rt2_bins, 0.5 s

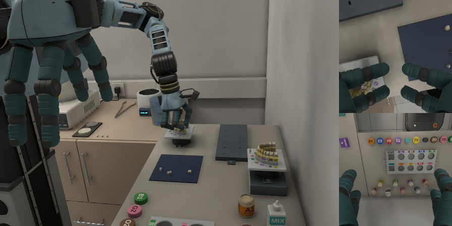R 341 -359 375, 0 0 -100, 0 100 0, 112, tips 19 -66 131, 19 66 131, -19 66 131, -19 -66 131. L 340 217 83, 16 -2 -99, -22 -98 -1, 15, tips 19 16 109, 19 -15 109, -19 -16 109, -19 15 109. Base. Camera 541 -655 489, -24 90 -36, 97 23 -8

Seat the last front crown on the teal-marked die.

0 128 128 128 128 128 128 0 128 128 128 128 128 128 128 128 128 128 128 128 119 54 92 120 97 129 222 128 128 128 128 128 128 128 128 128 128 128 128 128 128 128
